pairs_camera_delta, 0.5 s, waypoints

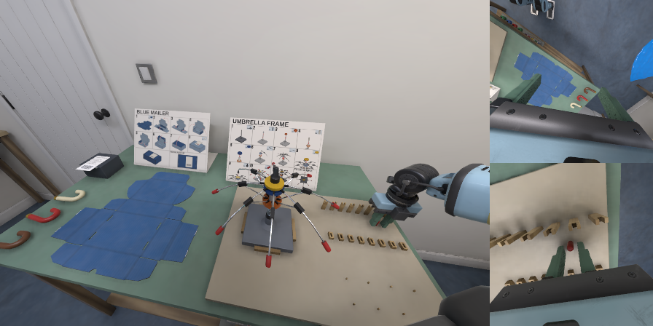R 468 210 571, -1 81 59, 99 10 -13, 24. L -513 7 102, 0 81 59, -98 13 -17, 110. Base. Head -12 36. Camera 1358, 0 -81 -59

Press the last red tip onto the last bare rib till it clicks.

R: position x=+0 y=-4 z=+2 rotation rx=-0.1 ry=-0.1 rz=+0.1 grip=-4 | L: position x=+0 y=+0 z=+0 | base forward=+0 left=+0 turn_left=+0.0
